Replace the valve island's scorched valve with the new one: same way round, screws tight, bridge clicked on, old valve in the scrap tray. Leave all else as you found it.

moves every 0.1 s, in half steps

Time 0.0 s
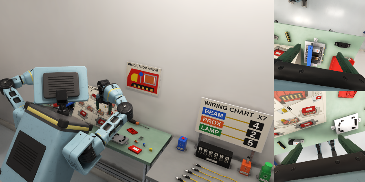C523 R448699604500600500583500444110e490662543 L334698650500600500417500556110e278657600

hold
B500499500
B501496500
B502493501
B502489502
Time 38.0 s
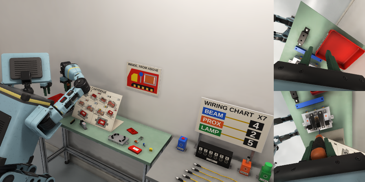C523 R363689668500600501552499585030e409651607 L303713698501600501534499594040e228677694

R500520500 L467498520500558502500e472506492
L477500513500538500500
L490498507500520500500
hold
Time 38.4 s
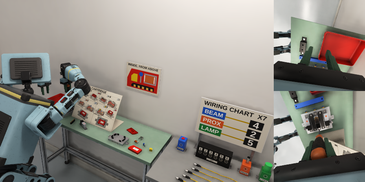C523 R363690667500600502552499585030e409652607 L300713699500600500551500586040e226678693

hold
L500500500
hold
R500508500
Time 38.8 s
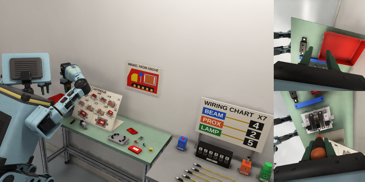C523 R363691667500600502552499585030e409652607 L300713699500600500551500586040e226677693

R502522500500500502500
R502536500
R502542500
R500540500
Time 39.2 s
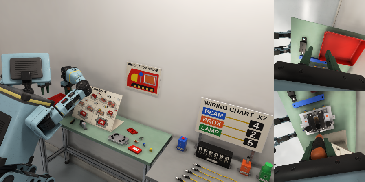C523 R363698667499600501552499585030e411655608 L300713699500600500551500586040e226677693

R500530500
R500520500
R500520500498500500500
R500522502498474500500
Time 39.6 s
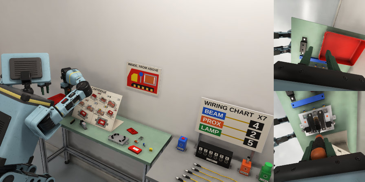C523 R363700667499600502550498586030e412656608 L300713699500600500551500586040e226677693

R500524502498426500500
R500524502498392500500
R502524500498382498500
R502524500498380498500
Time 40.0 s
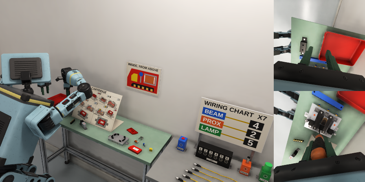C523 R363700667499600502476498597030e413661610 L300713699500600500551500586040e226678693

R502526502498382498500
R502526502498380498500
R502526502498380498500e506526506
R502526502500380498500
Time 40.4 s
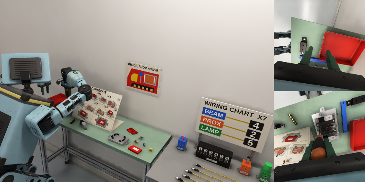C523 R363700667499600501410499543030e413665611 L300713699500600500551500586040e226677693

R502526502500380498500
R502526502498380498500
R502526502498380498500
R502526502498380498500
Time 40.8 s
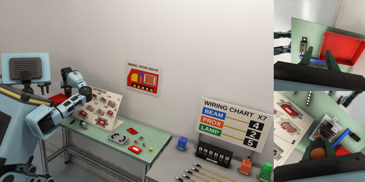C523 R363700667500600501410501457030e413669613 L300713699500600500551500586040e226677693

R502526502498382498500
R502526502498380498500
R502526502498382500500
R502526502498382500500
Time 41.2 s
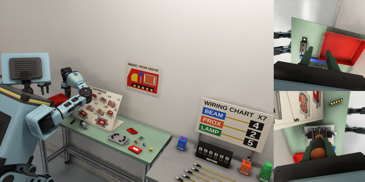C523 R363700667500600501475501403029e413672615 L300713699500600500551500586040e226677693

R502526502500380498500e504518502
R502526502500380498500
R504526502500380498500
R504526504500382498500
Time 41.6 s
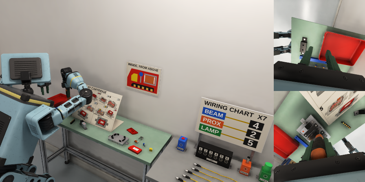C523 R363700667500600502560501420029e413674615 L300713699500600500551500586040e226677693

R504526506500384498500
R502526506500386498500e504506498
R502526506500390500500e506498494
R502526504500390500500
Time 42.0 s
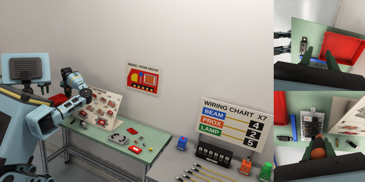C523 R363700667500600501599500490029e413674615 L300713699500600500551500586040e226677693

R500526504500386500500
R500526504500396500500
R500526504500440502500
R500526504500480502500
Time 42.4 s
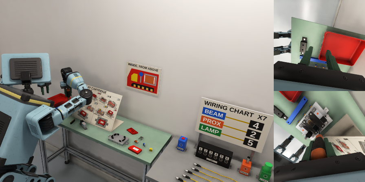C523 R363700667500600502589499546029e413675616 L300713699500600500551500586040e226678693

hold
hold
R500514504e504498496
R500504504498506502500e502486494
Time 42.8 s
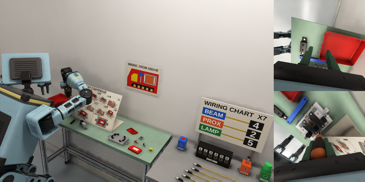C523 R363700667500600501589499546029e413675615 L300713699500600500551500586040e226677693

R500502504500548502500
R500500502500594502500
R500500500500616502500
R502500500500620500500
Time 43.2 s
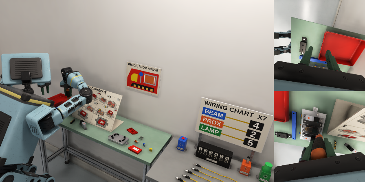C523 R363700667499600501598501480029e413672614 L300713699500600500551500586040e226678693

R500500500500620500500
R500500500500620502500e500482494
R500500500500620502500
R502500500498620502500
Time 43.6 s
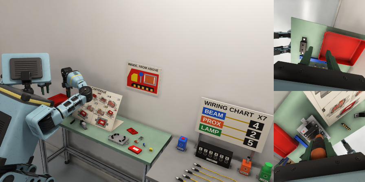C523 R363700667500600501545501411029e413669613 L300713699500600500551500586040e226678693

R500500500498620502500e498476492
R500500500500618500500
R500500498500620500500
R500500500500618500500
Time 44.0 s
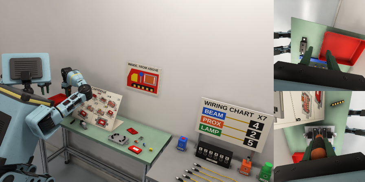C523 R364700667500600501459501409029e413664611 L300713699500600500551500586040e226677693

R500500500498618502500
R500500500500620502500
R500500500500620500500e497476490
R500500500500618500500
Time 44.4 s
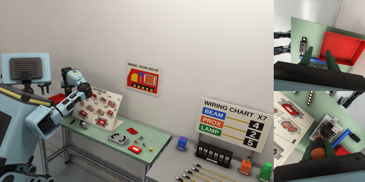C523 R364700667500600500403500475029e412660610 L300713699500600500551500586040e226677693

R500500500500618502500
R500500500500620502500e495474490
R500500500498620502500
R498500500498620500500
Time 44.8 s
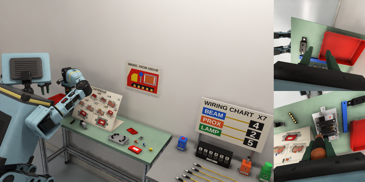C523 R364700667499600500421499561029e411655607 L300713699500600500551500586040e226677693

R498500500500620500500
R500500500500618502500e489470487
R500500500500620502500
R500500502500610502500
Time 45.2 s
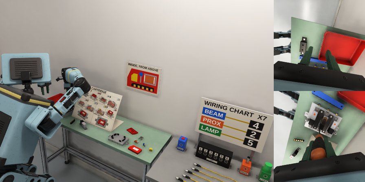C523 R363700667499600500497500600029e409649605 L300713699500600500551500586040e226678693

R500500502500568500500
R500500502502526500500
hold
hold
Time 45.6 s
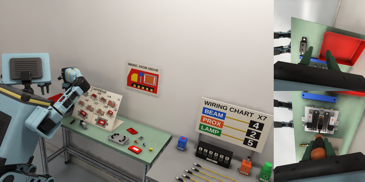C523 R363700667499600500518500598029e408647604 L300713699500600500551500586040e226678693

hold
R498502502
R498512502
R500524502502492500500
R500526504502450500500
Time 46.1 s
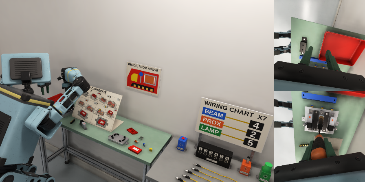C523 R363700667499600501515499599029e408647604 L300713699500600500551500586040e226678693

R502526504500404500500
R502526504500384500500e515534513
R502524502500380500500
R500522500500378500500
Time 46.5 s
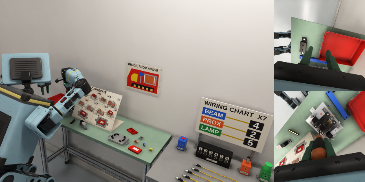C523 R363701667499600501441499581029e410652607 L300713699500600500551500586040e226678693

R500522500500380500500
R502522500500378500500
R502522500500378500500e512530509
R502522502500378500500
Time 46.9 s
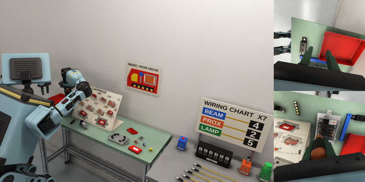C523 R363701667500600501400499505029e412658609 L300713699500600500551500586040e226677693

R502520502500378498500
R502520502500380498500
R502518502500380498500
R502518502500378498500
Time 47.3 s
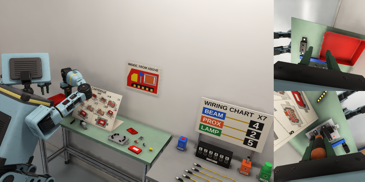C523 R363701667500600501434501425029e413663611 L300713699500600500551500586040e226677693

R502518502500378498500e506524506
R502518502500378500500e506522504
R502518502500380500500e506526506
R502518502500380498500e506528506
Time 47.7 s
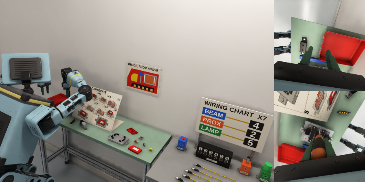C523 R363701667500600501518501402029e413667612 L300713699500600500551500586040e226677693

R502518502502380498500e506524504
R502518502502378500500
R502518504500380500500
R500518504500378500500
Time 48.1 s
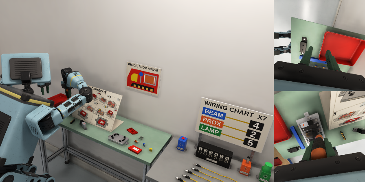C523 R363701667500600501588501452029e413670613 L300713699500600500551500586040e226678693

R500518504500378500500
R500518502502380500500
R500518502502386500500e506518500
R500518502500428500500
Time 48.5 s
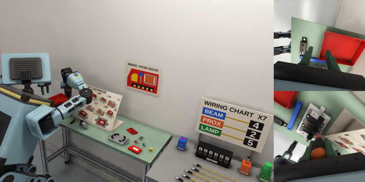C523 R363701667500600502593499537029e413673615 L300713699500600500551500586040e226677693

hold
hold
hold
R500506502
R500496502500508502500e502488494
